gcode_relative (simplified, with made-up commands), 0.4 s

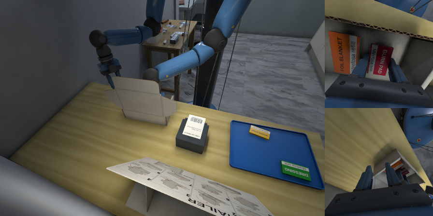R 539 -209 145, 9 22 -97, -97 23 -4, 36. L 482 1 17, 0 1 -100, -38 92 0, 53. Base. Camera 849 394 635, -48 -46 -75, -62 78 -7

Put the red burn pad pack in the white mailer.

T2 G91 G1 X-0.2 Y0.0 Z0.5 A0.0 B0.0 C0.0 S61.3
